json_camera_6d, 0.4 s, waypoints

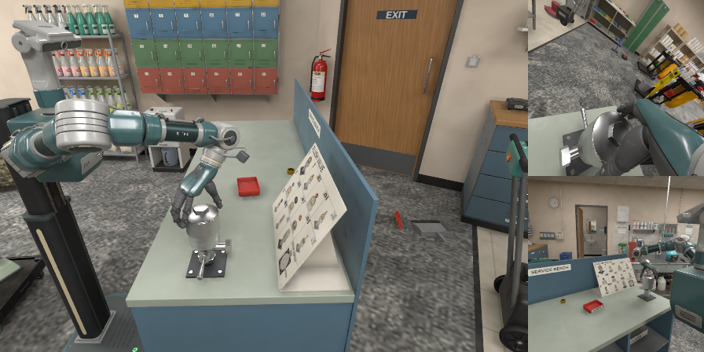R -171 104 809, 1 89 45, -71 33 -63, 96, tips 15 -15 122, 21 108 124, 4 108 125, -13 109 121, -28 105 102. Base. Camera 648, -1 -89 -46
{"arm": {"position": [-0.171, 0.104, 0.809], "rotation": [0.707, 0.312, -0.635, -0.707, 0.326, -0.628], "gripper": 0.096, "thumb": [0.015, -0.015, 0.122], "index": [0.021, 0.108, 0.124], "middle": [0.004, 0.108, 0.125], "ring": [-0.013, 0.109, 0.121], "little": [-0.028, 0.105, 0.102]}, "base": [0.000, 0.000, 0.000]}

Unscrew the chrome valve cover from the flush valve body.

{"arm": {"position": [-0.171, 0.104, 0.809], "rotation": [0.708, 0.312, -0.634, -0.706, 0.326, -0.628], "gripper": 0.092, "thumb": [0.015, -0.007, 0.124], "index": [0.021, 0.098, 0.125], "middle": [0.004, 0.099, 0.125], "ring": [-0.012, 0.099, 0.121], "little": [-0.028, 0.102, 0.104]}, "base": [0.000, 0.000, 0.000]}
